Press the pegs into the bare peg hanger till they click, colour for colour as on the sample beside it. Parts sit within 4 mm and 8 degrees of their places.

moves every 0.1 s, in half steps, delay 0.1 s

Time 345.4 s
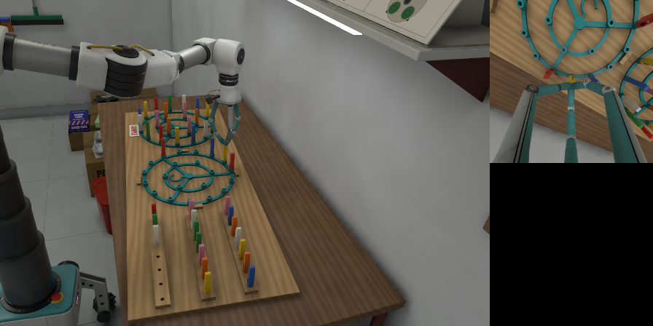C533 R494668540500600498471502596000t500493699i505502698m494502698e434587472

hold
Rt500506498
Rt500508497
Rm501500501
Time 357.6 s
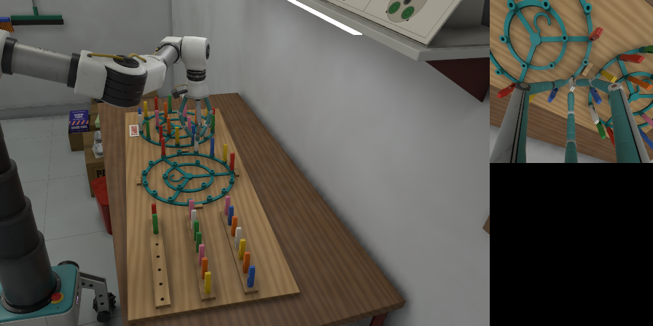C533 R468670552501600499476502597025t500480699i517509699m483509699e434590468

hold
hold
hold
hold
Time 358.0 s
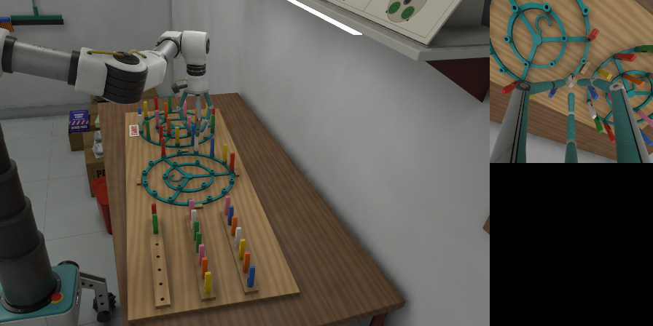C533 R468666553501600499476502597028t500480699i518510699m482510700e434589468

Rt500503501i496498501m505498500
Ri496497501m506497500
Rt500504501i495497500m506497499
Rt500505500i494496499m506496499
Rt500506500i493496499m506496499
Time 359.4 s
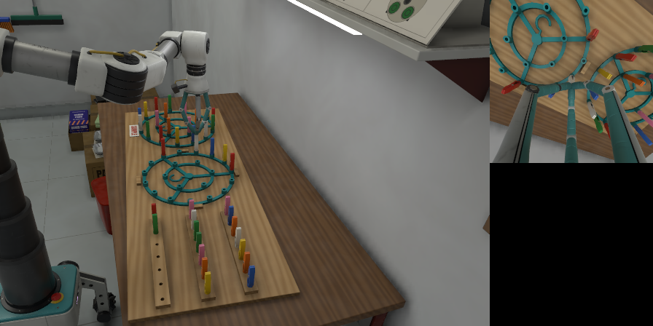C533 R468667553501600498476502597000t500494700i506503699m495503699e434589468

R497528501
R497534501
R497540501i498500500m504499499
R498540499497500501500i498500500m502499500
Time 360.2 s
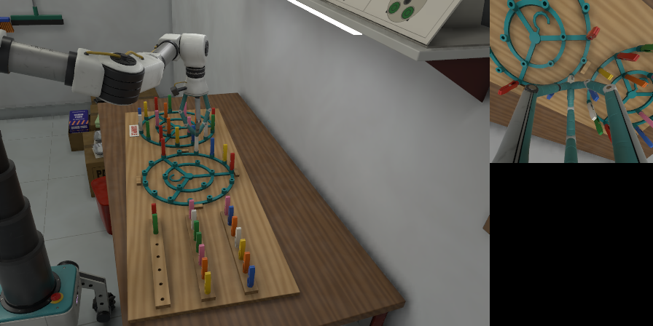C533 R468668554502600499476502597000t500493699i506501696m495501696e433590470

hold
R498506496t500501500i499500501m501500501
R495480493t500499500i500499500m500499500
R494466471t500499500i501500500m499500500e514480460
R490456446t500498500i502500500m498500500
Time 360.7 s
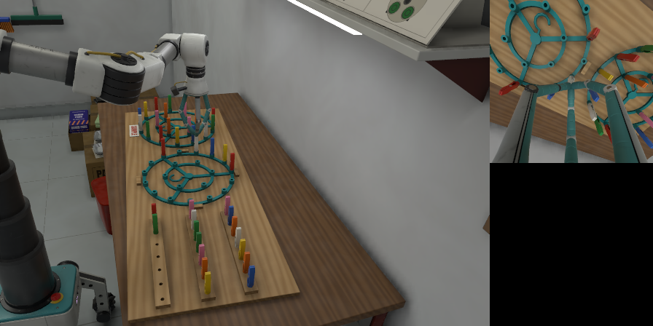C533 R468668553501600498476502597000t500493699i506502697m495502697e433590469

R483462411t500491500i508505501m492505501
R480476384t500488500i511508502m489507502
R480490368i508507502
R480494361t500495501
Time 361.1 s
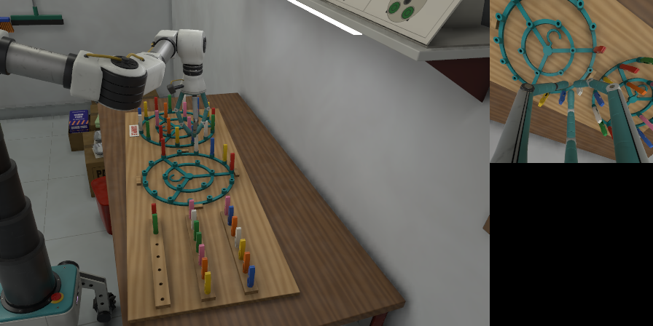C533 R467663542501600498476502597017t500484699i514506698m488506698e436588455

R477496361i501501501m498502501
R477498361e484498361
R477498361501500503500e477492361
R479498362e470488362
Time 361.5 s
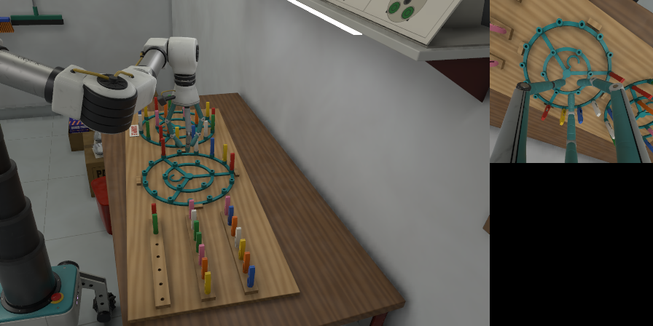C533 R463663519502600499476502597028t500479700i517510699m483510699e435589432

R477498361
R477498361
R477498361
R479498362
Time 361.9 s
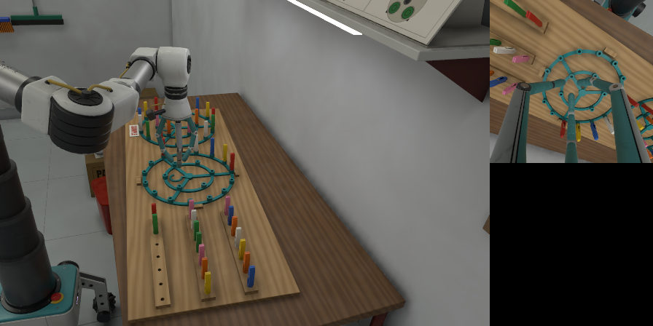C533 R460663497501600499476501597028t500479700i517510699m483510699e429587411

R479498362
R479496362
R480498361
R478500364500498500500
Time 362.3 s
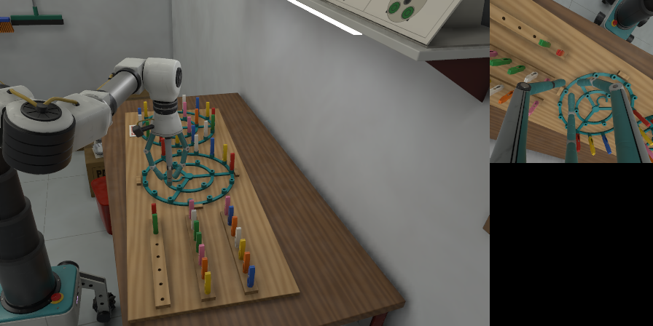C533 R457663474501600499476501597028t500479700i517510699m483510699e419585391

R482506380
R483512402
R488520433
R491522456499500502500e469488470
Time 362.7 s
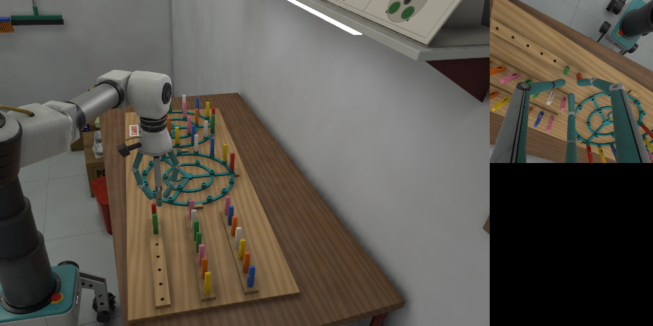C533 R454664454501600500475500597028t500479700i517510699m483510699e407581376

R495522476
R495518488
hold
hold
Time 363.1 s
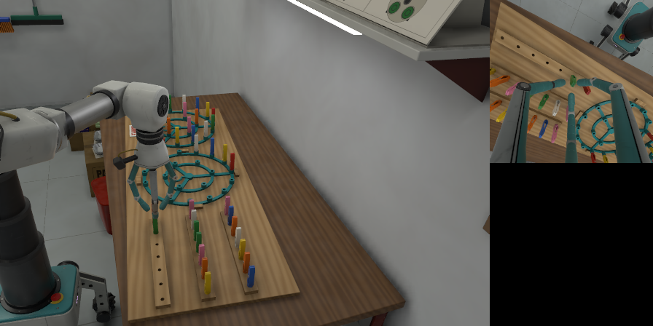C533 R453667448500600500475500597028t500479700i517510699m483510699e403580373

hold
hold
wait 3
R497514501
R497530501501500498500
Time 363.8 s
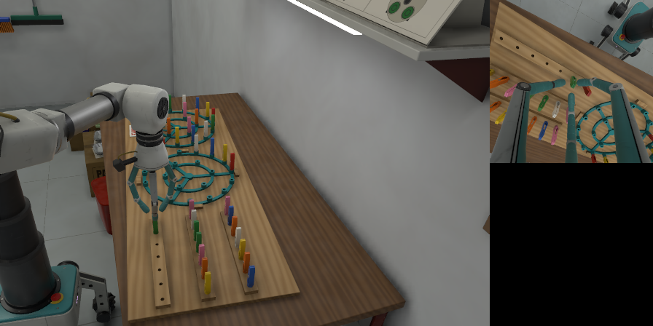C533 R453668448500600499475501597028t500479700i517510699m483510699e403580373

R496538500
R497532501
R497520501
hold
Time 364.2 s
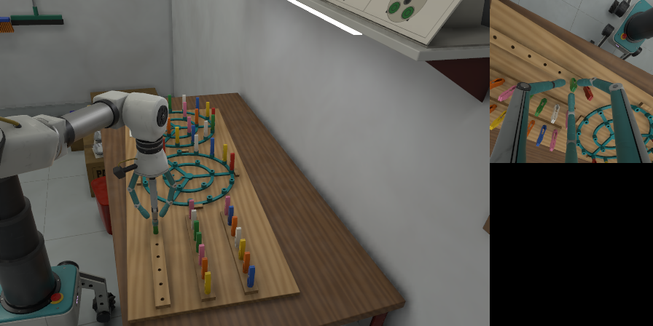C533 R453673448500600500475500597028t500479700i517510699m483510699e403582373

hold
hold
hold
Ri493496499m507496499
hold
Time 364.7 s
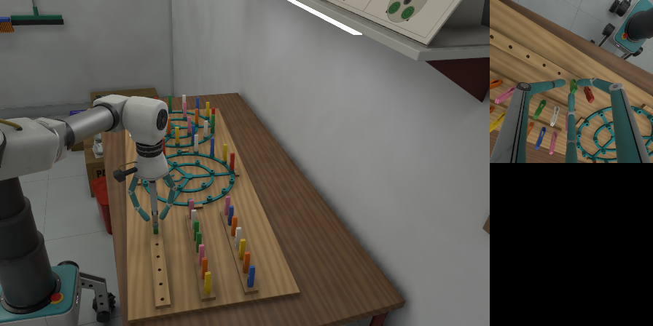C533 R453675448500600500475500597028t500479700i517510699m483510699e403583374

Ri493496499m507496499
Ri493496499m507496499
Ri493496498m508496498
Ri493497498
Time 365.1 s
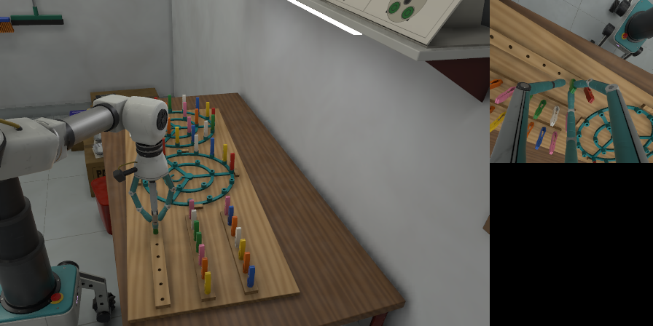C533 R453675448500600500475500597017t500479700i511505699m489505699e403583373

Ri493499498m507499498
hold
hold
R499478502
R498456503500502500500
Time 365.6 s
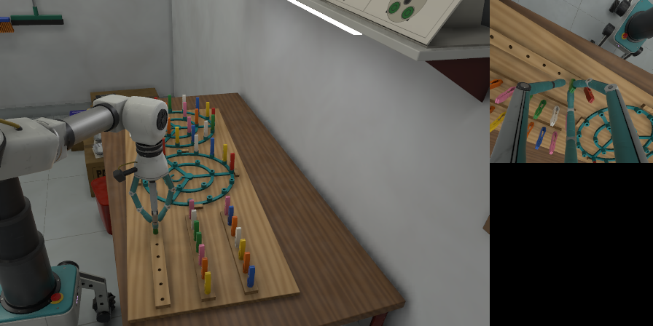C533 R453675448500600500475500597016t500479700i511504699m490504699e403583373

R499422506
R497398512
R497388537
R497394568
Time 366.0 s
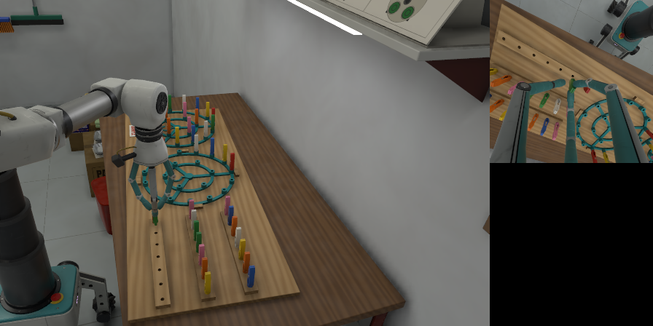C533 R453663449501600500476500597016t500479700i511504699m490504699e402580373

R498424603e565490559
R498454626
R497478640
R497490647
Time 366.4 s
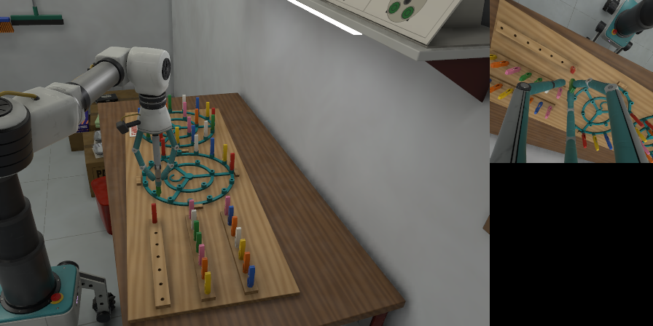C533 R453651464500600500476500597016t500479700i511504699m490504699e411578380

R497496647
R496498649
R496498649e562514620
R496496649e556510623
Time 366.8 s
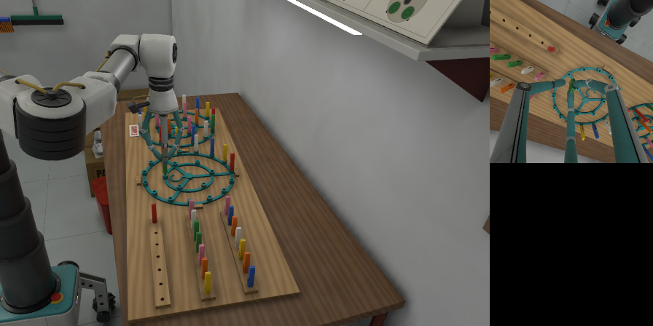C533 R454651488500600500476500597016t500479700i511504699m490504699e425581398

R496496649e549504626
R497496647e541506628
R497498647
R497498647503498499500
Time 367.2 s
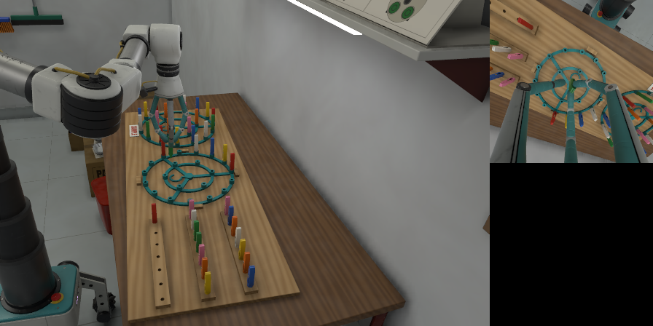C533 R454651511500600500476500597016t500479700i511504699m490504699e434582420

R497498647
R497498644
R495498627
R496498606
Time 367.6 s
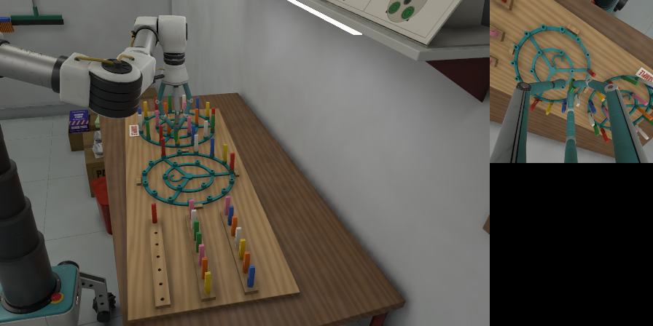C533 R454651534500600500476500597016t500479700i511504699m490504699e438583442

R496498581
R498498559
R497500540
R498502524
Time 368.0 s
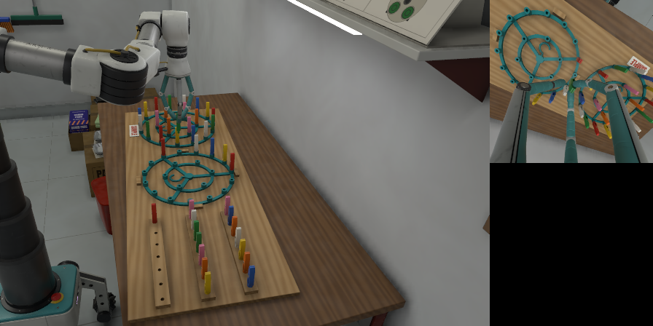C533 R454651547500600500476500597016t500479700i511504699m490504699e437583456

R496502514
hold
hold
hold
hold
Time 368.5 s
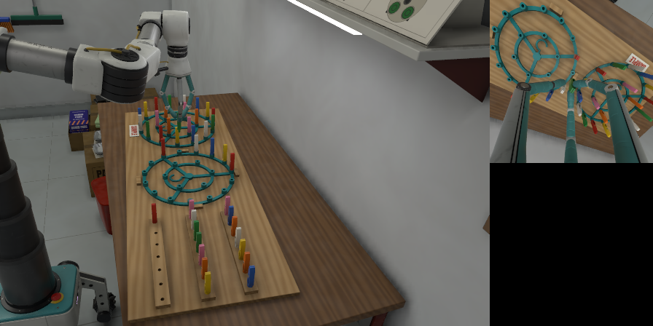C533 R454652550500600501476499597016t500479700i511504699m490504699e437584459

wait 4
R497528505496498500500
R496558507494496499500e493516519
R495584509494496499500e490530522
R497586505
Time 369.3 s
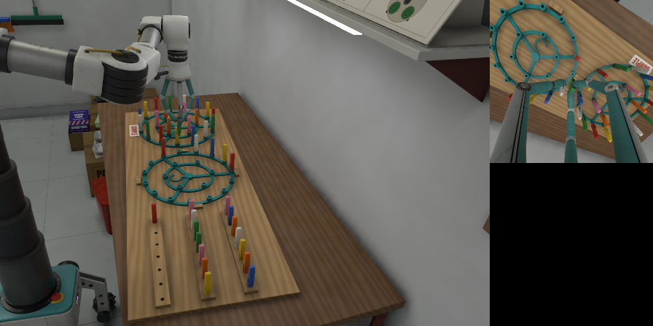C533 R454657550500600499474501597016t500479700i511504699m490504699e436585460

R496572502
R497554501498500499500
R497538501
R497530501
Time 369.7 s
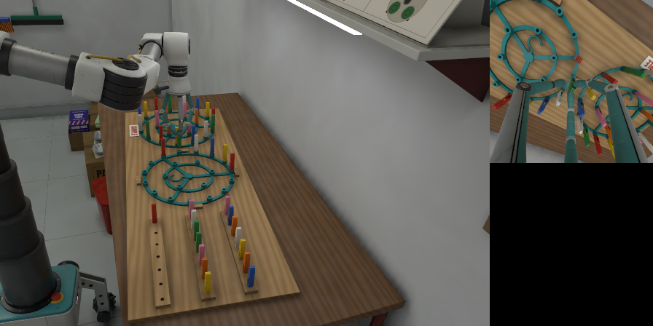C533 R454668550501600497474503596016t500479700i511504699m490504699e435590462

R497522501
R497516501
hold
hold
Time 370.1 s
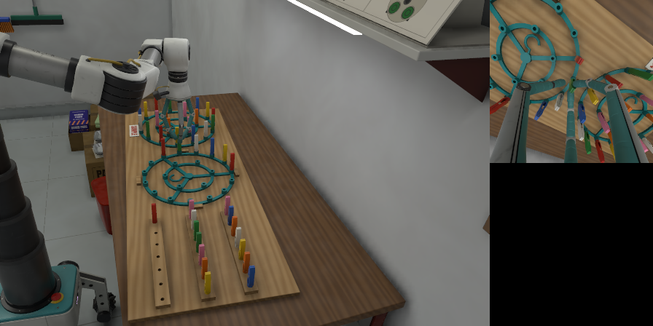C533 R454672550501600497474503596016t500479700i511504699m490504699e434592463

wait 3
Ri496500499m503500499
Ri500500501m500500501
Rt500499500i501501500m499501500
Rt500498500i501501500m499501500
Rt500497500i502501499m498501499
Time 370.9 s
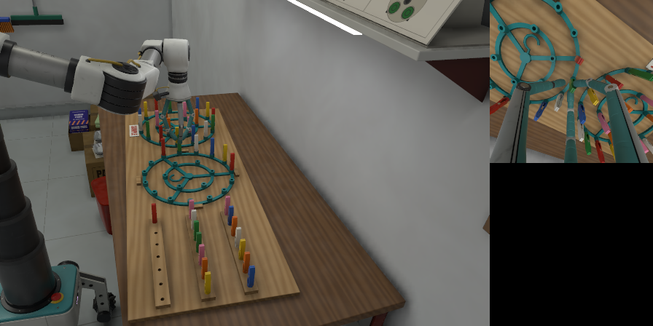C533 R454673550501600497474503596018t500479700i512505699m488505699e434593463

R499496502i502501500m498501500
R497484501t500500499i503502500m497502500
R496472502t500503500i504503501m495504501
R495464504i504504500
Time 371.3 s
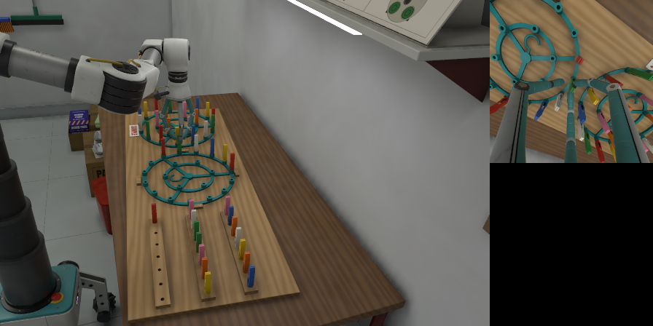C533 R454672550501600497474503596024t500477699i515507699m486506699e434592463

R496462507i502503500
R496472507m499501500
Rm500501500
hold
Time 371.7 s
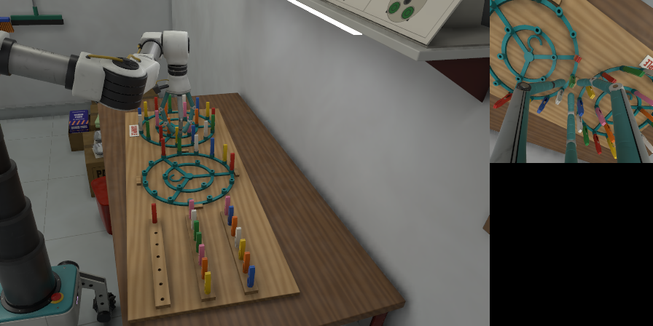C533 R454667551501600497474503596027t500479700i517510699m482509700e435590463

R497496501
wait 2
Rt500505501i495497501m506497500
hold
Rt500506500i495497500m506497500
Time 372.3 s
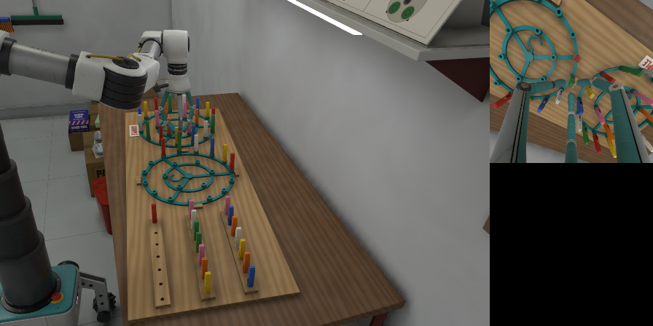C533 R454666551501600497474503596025t500480700i516509699m484509700e435590463

Rt500508499i493496499m507496499
Rt500508499i493496499m507496499
Rt500507499i493496499m507496499
Rt500506499i495497499m504497499
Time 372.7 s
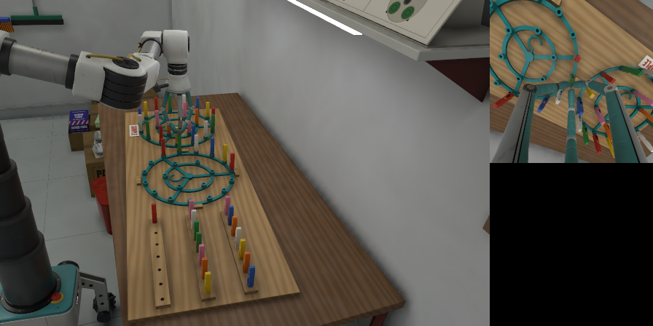C533 R454666551501600497474503596005t500491700i508505699m493504699e435590463

hold
Rt500503499
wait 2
R497504501
R497510501
R497520501
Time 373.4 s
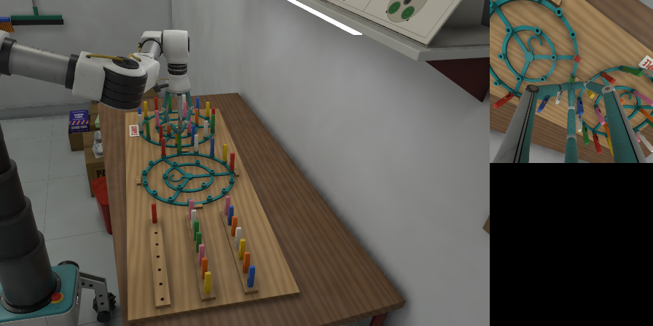C533 R454666551501600497474503596000t500494699i506503699m495503699e435590463

R496528502
R497534501m503498499
R497540501i498500500m504499499
R497540498m503500500
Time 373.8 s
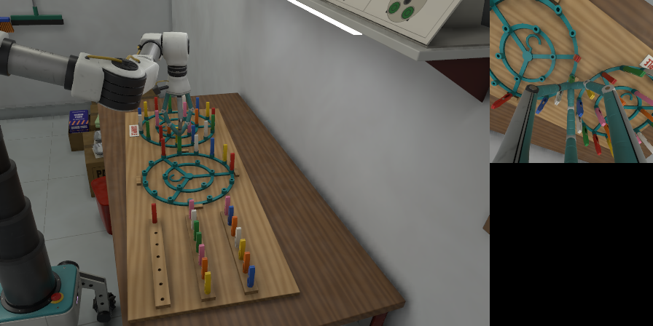C533 R454668551501600498474502596000t500493699i505502698m494502698e434591463

hold
Rt500505498
Rt500508497
hold
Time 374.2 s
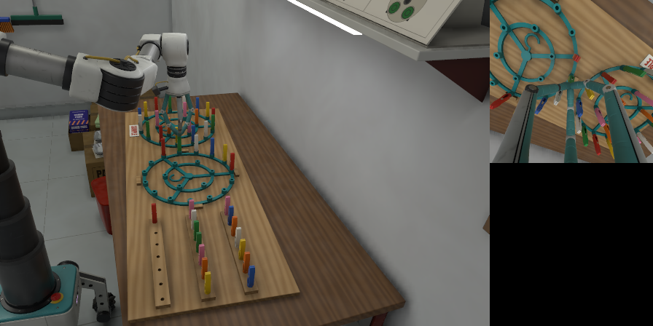C533 R454668552502600498474502596000t500493699i506501696m495501697e434591464

hold
R498506496t500501500i499501501m501500501
R498480492t500499500i500499500m500499500
R498466471i501500500m499500500
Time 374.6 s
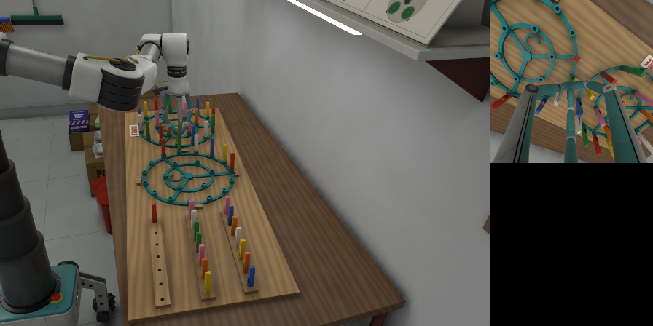C533 R454668551501600498474503596000t500493699i506501697m495501697e434591464

R496456447t500498500i502500500m498500500e516474437
R491462412t500492500i508505501m493505501
R492478384t500488500i511508502m490507502
R493490369502502501500i508507502m491507502
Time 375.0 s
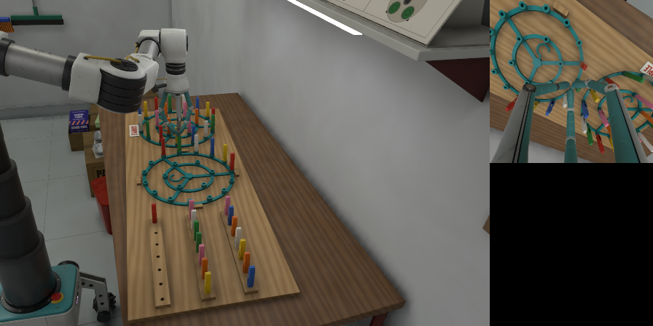C533 R454663542501600497474503596011t500487699i511504698m490504698e436589456

R494496364i504504501
R494496364
R492498363
R492498363m499501500
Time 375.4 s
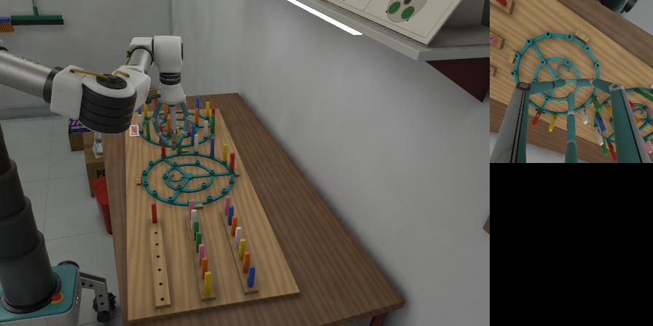C533 R453663520501600499475502597027t500480699i517510699m483509699e436589434

R492498363e466486369
R494498364e458482369
R494498364e452480372
R494498364500500500500e444480374
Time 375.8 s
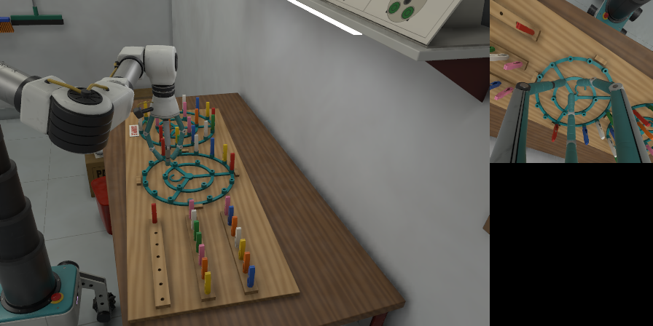C533 R452663498501600499475502597027t500480699i517510699m482510699e430587413

R492498363
R492498363502502501500
R493502366
R494508383
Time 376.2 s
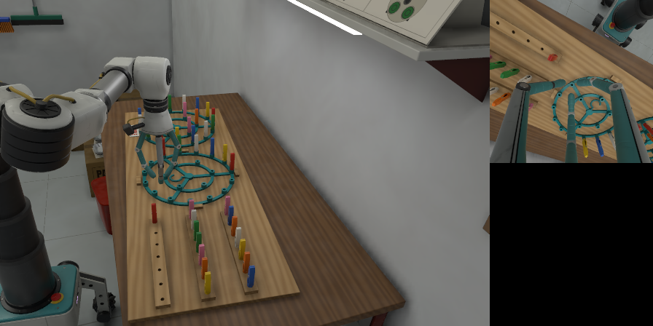C533 R451663476501600500475501597027t500480699i517510699m482510699e421584393

R496512405
R495518432
R496522456
R497520477
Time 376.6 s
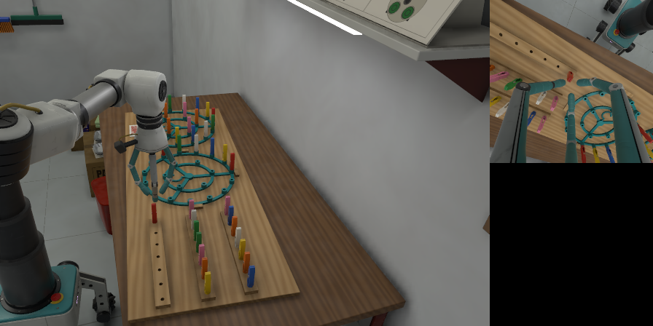C533 R450665461500600500475500597027t500480699i517510699m482510699e410582380

R497516489500500500500
R498510496
hold
hold
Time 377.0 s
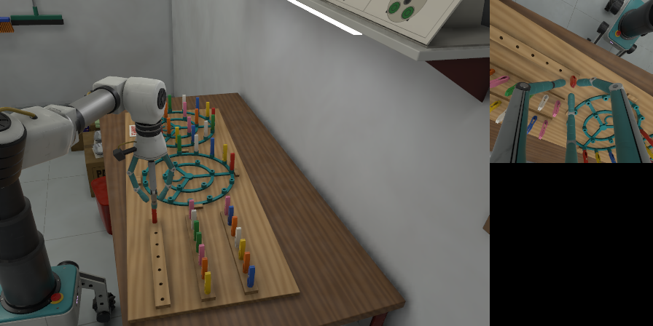C533 R450668458500600500475500597027t500480699i517510699m482510699e408582378

hold
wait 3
R496514502
R496530502500502500500
R495538501
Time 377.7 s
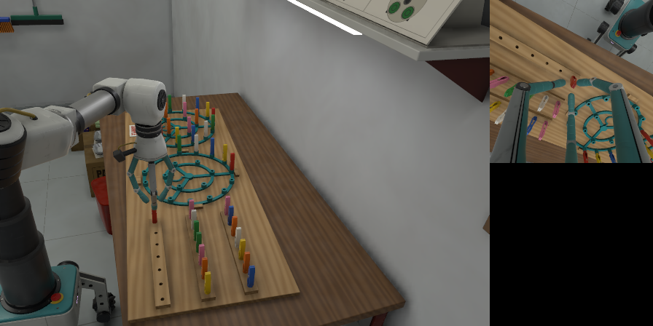C533 R450669458500600500476500597027t500480699i517510699m482510699e408582378

R497532501
R497520501
hold
R496502502
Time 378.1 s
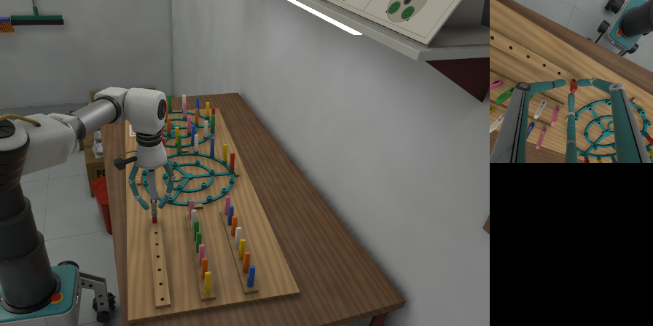C533 R450674458500600500476500597027t500480699i517510699m482510699e408585379

hold
hold
hold
Ri496498501m504498501
Ri493496499m507496499
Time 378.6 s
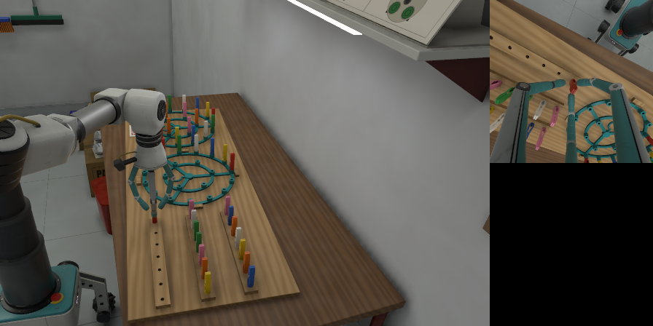C533 R450675458500600500476500597027t500480699i517510699m482510699e408585379

Ri493496499m507496499
Ri492496498m508495498
R499498502i493496498m507496498
Ri492496498m508496498
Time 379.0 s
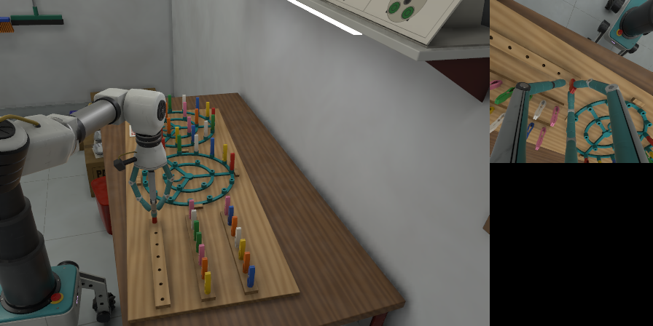C533 R450675458500600500476500597017t500480699i510505699m489505699e408585379

Ri493498498m508498498
Ri493500498m508499498
hold
hold
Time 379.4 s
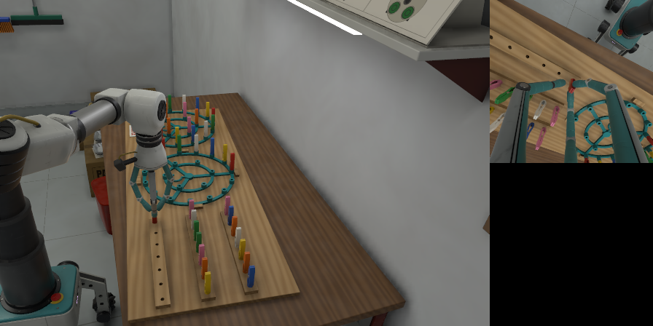C533 R450675458500600500476500597015t500480699i510504698m489504699e408585379

R497478501
R497456501
R498426503e501466491
R499406509
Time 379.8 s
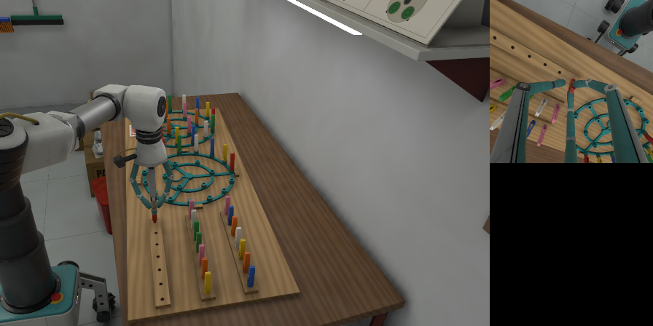C533 R450671458500600500476500597016t500480699i510504698m489504699e408584379

R504396525
R509398547
R517420575
R522446596
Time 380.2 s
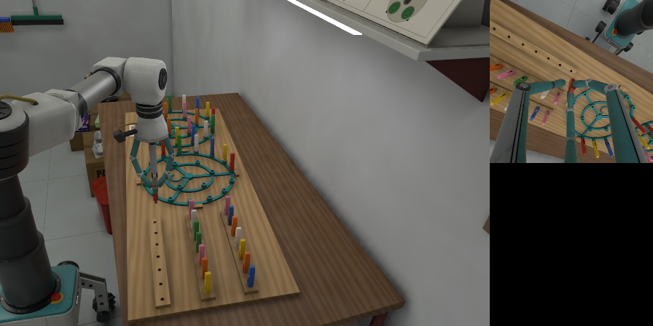C533 R451656463500600500476500597016t500480699i510504698m489504699e410579379

R521472598
R517486589500498500500
R513496568
R509498552
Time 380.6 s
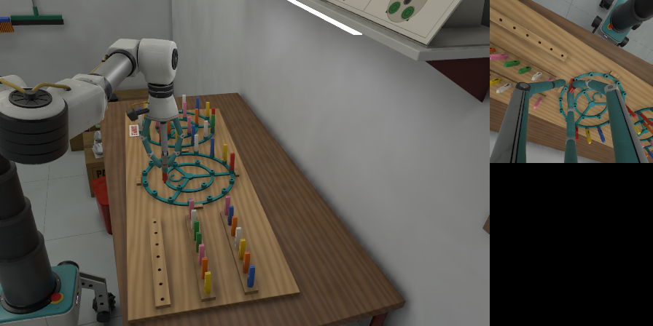C533 R455651477500600500476500597016t500480699i510504698m489504699e420579391

R506502534
R503502523
hold
hold
